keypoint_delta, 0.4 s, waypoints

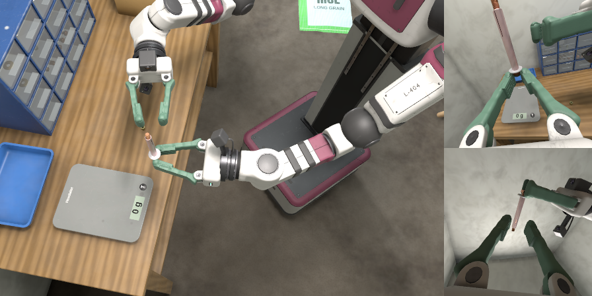R -115 661 328, 8 0 -100, 100 0 8, 26. L -100 720 268, -100 0 10, 10 0 100, 11. Camera 1722, 3 93 37, 100 -3 0

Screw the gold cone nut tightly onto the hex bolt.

R500554500500500500500500500 L500554500499500489501500509
